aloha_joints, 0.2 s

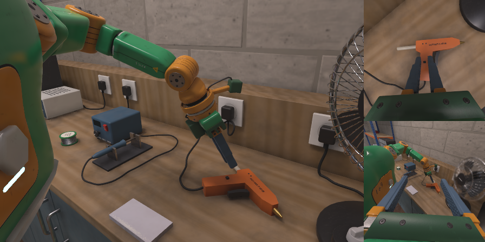R joints 43 42 6 120 -53 86 -19, 278 -65 404, -2 98 -20, 100 2 -3, 80. L joints 38 91 -63 110 -116 45 43, 366 374 79, 43 7 -90, 19 -98 2, 16. Torso joints 867. Camera 233 -115 381, 6 92 -38, 100 -8 -5
[0.671, 1.594, -1.106, 1.923, -2.027, 0.785, 0.744, 0.20, 0.746, 0.738, 0.100, 2.095, -0.922, 1.494, -0.332, 1.00, 0.867]

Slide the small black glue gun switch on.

[0.642, 1.589, -1.132, 1.922, -2.075, 0.744, 0.783, 0.00, 0.746, 0.738, 0.100, 2.096, -0.922, 1.494, -0.331, 1.00, 0.867]
